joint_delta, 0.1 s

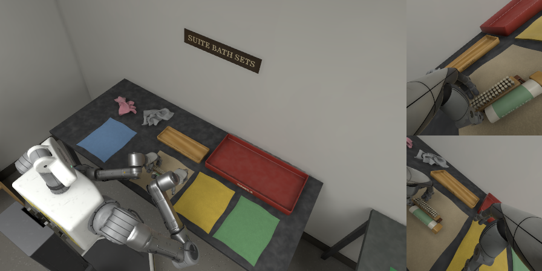R joints 15 36 -34 143 13 -102 50, 480 -205 153, 0 0 -100, 100 6 0, 104, tips 9 -10 133, 26 112 135, 6 113 135, -11 43 72. L joints 20 13 -51 107 -8 -86 56, 550 22 25, 3 -1 -100, -100 5 -3, 38, tips 14 -24 134, 26 -78 135, 7 -78 136, -11 -43 71. Torso joints 780. Base. Camera -98 -641 1433, 56 30 -77, 53 -85 6

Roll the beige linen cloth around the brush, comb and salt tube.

R498499496498495503500488t502509501i500491501m500492500r501501500 L503499502507502491497493t500496499i500501500m500502499r500500499 B500500500
